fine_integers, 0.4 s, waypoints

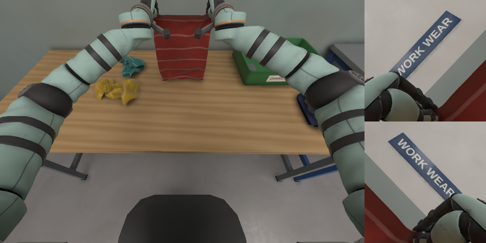R 760 -99 331, 79 6 -61, 61 4 79, 0, tips 12 31 105, 18 40 105, 2 38 104. L 760 98 330, 79 -5 -61, -61 4 -79, 0, tips 13 -32 106, 19 -41 105, 2 -38 104. Base. Head 0 48. Camera 150 0 534, 55 0 -84, 0 -100 0
76039,-9891,33117,16205,17433,8656,0,1197,3116,10508,1844,4044,10500,232,3836,10383,76026,9823,33030,-16241,17352,-8549,0,1307,-3181,10562,1867,-4148,10534,226,-3830,10443,0,0,0,-7,8391

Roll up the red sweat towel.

72472,-9893,29635,16780,18058,7964,24,1551,5895,9236,1492,2268,9605,370,3321,10086,72449,9903,29655,-16874,18019,-7803,23,1605,-6167,9160,1500,-2323,9654,443,-3170,10042,1,1,0,-19,8389
